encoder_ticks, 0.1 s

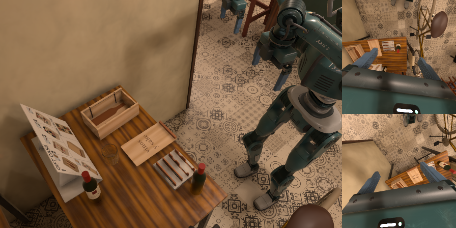R joints -7 124 32 107 -50 99 -148, 346 -337 1307, 0 0 -100, 0 100 0, 110. L joints 135 8 -103 48 128 -115 44, 475 78 1420, 0 0 -100, 0 100 0, 110. Torso joints 500. Base. Camera 1006 546 2025, -26 -56 -79, -93 38 4
1973,3462,2409,3261,1476,3177,362,110,3584,2138,881,2597,3508,740,2549,110,500,0,0,2048

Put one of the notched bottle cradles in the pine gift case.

1969,3463,2408,3258,1476,3175,359,110,3581,2134,880,2590,3507,739,2545,110,500,3,-1,2051
